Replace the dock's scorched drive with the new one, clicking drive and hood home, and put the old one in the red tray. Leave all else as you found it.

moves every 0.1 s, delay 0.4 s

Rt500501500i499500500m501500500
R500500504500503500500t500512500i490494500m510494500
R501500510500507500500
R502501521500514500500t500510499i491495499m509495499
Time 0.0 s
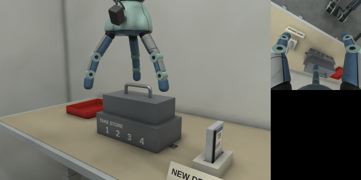C511 R498515363500600501424500565142t500418647i571541647m429541647e423421329

R503501533500522500500t500507499i491495499m509495499
R504500542500527500500t500506500i490495500m510495500
R504500546500530500500t500505500i490494500m510494500
R504501547500532500500t500506500i489494500m511494500
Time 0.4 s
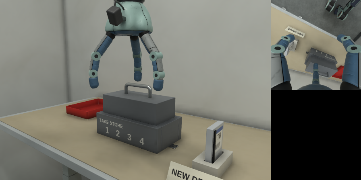C511 R498515366500600500430500571125t500429647i561535647m439535647e424422330

R504501547501532500500t500507500i490494500m510494500
R504501548501532500500t500508500i490494500m510494500
R505501547501532499500t500509500i490494500m510494500
R505501547501532499500t500509500i490494500m510494500
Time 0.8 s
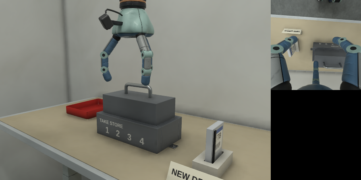C511 R500515384500600499465501594102t500437647i550529647m450529647e430425336

R504501547501532500500t500509500i491495500m509495500
R504501546501531500500t500511500i496497500m504497500
R504501544500529500500t500512500i497498500m503498500
R503501535500523500500t500501500i498499500m502499500
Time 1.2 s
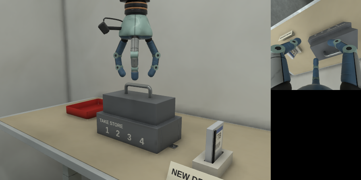C511 R501516405500600499513500599076t500448646i537522647m463522647e437432347

R502501523501516499500t500507498i487493496m513493496
R501500512501509499500t500505500i499500500m501500500
R500500504501503500500t500511498i490494497m510494497
Rt500501501i506503502m494503502
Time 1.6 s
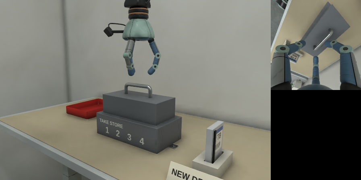C511 R503516424500600499554501584058t500461647i531518647m469518647e444444359

hold
hold
R500505500i503502500
R500514499
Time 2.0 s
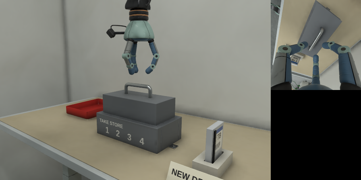C511 R503516429500600500564500577041t500468645i523513645m477513645e446449364

R499524499
R498531498
R498529499
R499519499t500501500i499500500m502499500
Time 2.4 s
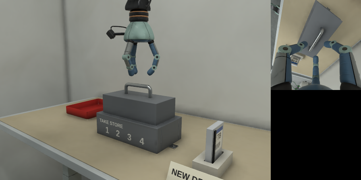C511 R503518429500600500563500577053t500465647i530517647m470517647e446449363

R499511500t500512500i490494500m511494500
R500505500
R500502500t500512500i490494500m511494500
Rt500512500i490494500m512493499
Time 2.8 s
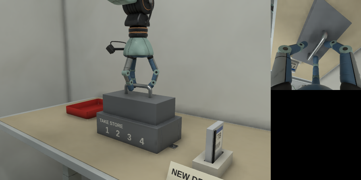C511 R503530428500600500563500577053t500465647i530517646m470517647e446449364

Rt500512500i490494500m510494499
Rt500505500i493496500m505497500
Rt500504500i495497500m504498500
Rt500504498i496498498m504498498
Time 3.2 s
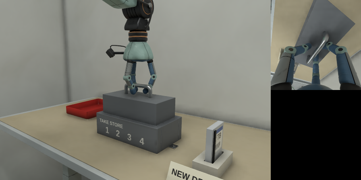C511 R503532428500600500563500577030t500477647i521512647m480511647e446450364

Rt500510496i489494494m511494494
Rt500500501i499499500m501500500
Rt500498502i502501502m498501502
Rt500497501i499499502m501499502
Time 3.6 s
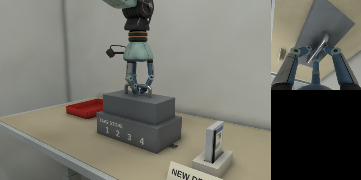C511 R503532428500600500563500577009t500488647i511506647m489506647e446450364

R500499500i497498501m503498501
R500497500i496497500m504497500
R500496500t500502499i498499498m502498498
R500492500t500514493i483490488m517490488
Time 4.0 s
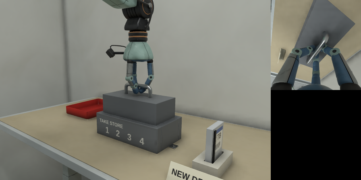C511 R503532428500600500563500577004t500490647i509505646m492505646e446450364

R500486499t500523486i472484476m528483475
R500475499t500528481i467480468m533480467
R500466500m532481468
R500464501i468482470m532481469
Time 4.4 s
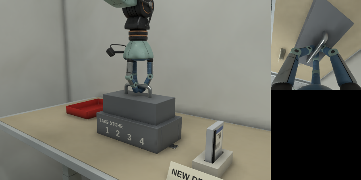C511 R503531428500600500563500577001t500490646i507505647m493505647e446450364

R500471500t500525482
R500483500
R500493500
hold
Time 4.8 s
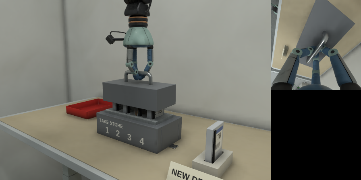C511 R503519428500600500563500577000t500493645i505503645m495503645e445448363

hold
R495499494
R489499487
R480498476
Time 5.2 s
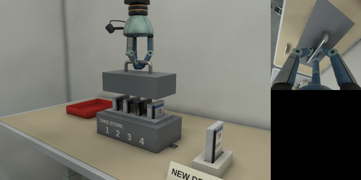C511 R503513428500600500563500577000t500494645i505503645m495503645e445447363

R473498467
R468500461
R467505460
R470515464
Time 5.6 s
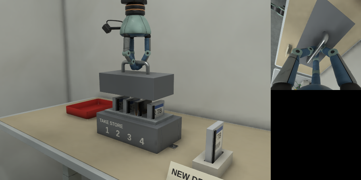C511 R499513425500600500563500577000t500494645i505503645m495503645e443444360

R475526470
R482537479
R488545486
R494549492
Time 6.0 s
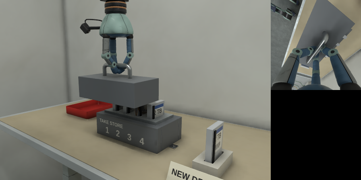C511 R486515408501600501563499577000t500494645i505503645m495503645e431430346

R498548497
R499540499
R499530500500499500500
R500518500
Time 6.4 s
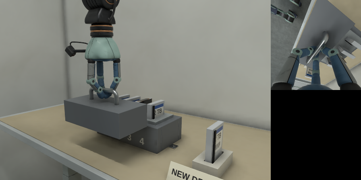C511 R479533400500600500564500577000t500494645i505503645m495503645e427427342

R500509500t500524483i469482471m531482470
R500504500t500513490i480488482m520488482
R500502500t500490499i504502497m496502497
Rt500479501i523513501m477513501
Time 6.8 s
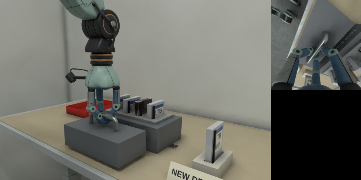C511 R479549399500600500563500578000t500494645i505503645m495503645e433431348

Rt500475503i524515503m476515503
Rt500481502
Rt500491501m491505501
hold
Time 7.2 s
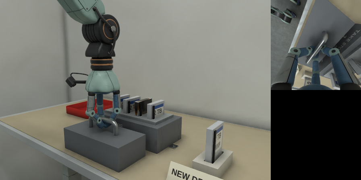C511 R479551399500600500563500578002t500489644i507503643m493503643e434432349

hold
R500495500
R500489500
R501480501500498500500
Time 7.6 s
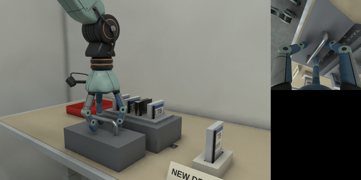C511 R479551399500600500563500578052t500466647i529517647m471517647e434432349

R502472502500495500500t500506500i495497500m505497500
R504469503500488500500
R506470505500482500500t500503499i496498499m504498499
R509475509500476500500t500511496i485491494m515491494
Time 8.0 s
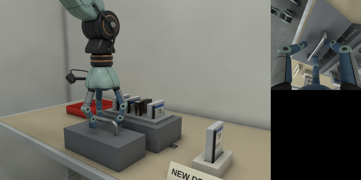C511 R479547399500600500563500578053t500465647i530517647m470517647e433431348

R512482512500472500500t500501500i499500500m501500500
R515489515499471501500
R518494518499471501500
R520498519500471500500
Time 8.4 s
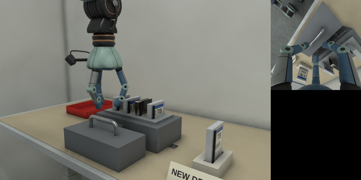C511 R481534401500600500545499589041t500471646i525514646m475514646e430428345

R520500520501471500500
R520500520500471500500i501500500m499500500
R521500520500470499500
R521501520501471500500
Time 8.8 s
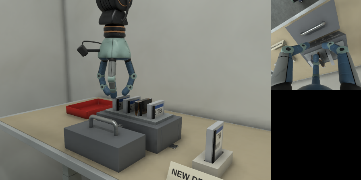C511 R488530408499600499502501600040t500472646i524514647m476514647e433431348

R520501520501471500500
R519500519500473500500
R517500517500476499500
R512501512501483499500
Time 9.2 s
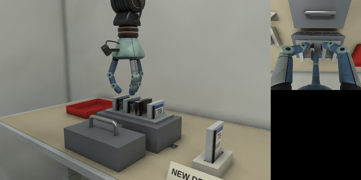C511 R496530417500600500458500591041t500472647i525514647m475514647e440438355

R507500508501489500500
hold
R501500501
R501500500500500499500
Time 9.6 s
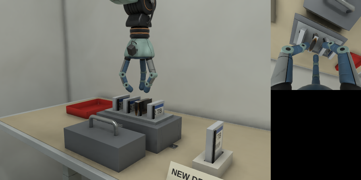C511 R504530424500600500427500569041t500472647i525514647m475514647e446447362

hold
R500500500500500500500
R499501500
R499507500
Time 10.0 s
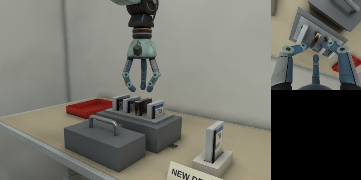C511 R506530426500600500423500564041t500472647i525514647m475514647e447450363

R499513500
R499521499
R499525499
R499520500
R499512500t500506500i495497500m505497500
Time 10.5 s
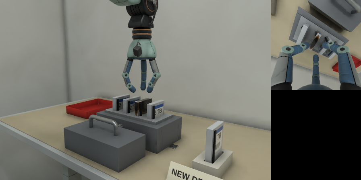C511 R506531426500600500423500563041t500472647i525514647m475514647e447450363

R500506500t500512500i490494500m511494500
R500503500t500512500i490494500m511494500
Rt500501500i489494500m511494500
Rt500504498i497498498m503498498
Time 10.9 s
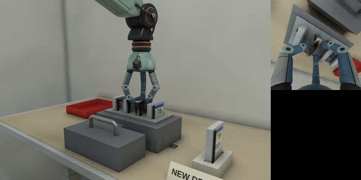C511 R505539426500600500423500564041t500472647i525514647m475514647e448452364

Rt500513493i487493491m512492491
Rt500525487i477487481m523486481
Rt500529482i474484478m526484477
Rt500529482i482485484m520485482
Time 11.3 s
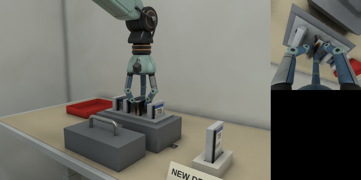C511 R505542425500600500423500564020t500480648i515509647m486508647e449452365

Rt500530482i481484484m521484482
Ri482484484m520483482
Rt500530482i482483484
hold
R499497501
